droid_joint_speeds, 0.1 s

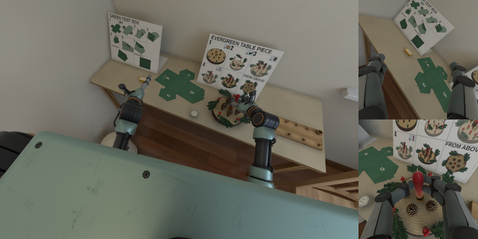R joints 1 3 104 24 -51 66, 602 -187 147, 79 28 -54, 34 -94 0, 12, tips 0 -15 145, 12 15 146, -12 14 146. L joints -18 5 126 -26 -47 153, 514 330 211, 86 34 -38, 49 -73 47, 126, tips 0 75 145, 12 -74 147, -12 -74 147. Torso joints 793. Base. Camera 114 15 735, 45 11 -89, 24 -97 0

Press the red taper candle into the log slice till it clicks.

[0.00, 0.00, 0.00, 0.00, 0.00, 0.00, 1.00, 0.000, 0.000, 0.000, 0.000, 0.000, 0.000, 0.000, 0.000, 0.000, 0.00, 0.00, 0.00, 0.00, 0.00, 0.00, 0.00, 0.000, 0.000, 0.000, 0.000, 0.000, 0.000, 0.000, 0.000, 0.000, 0.000, 0.000, 0.000, 0.00]
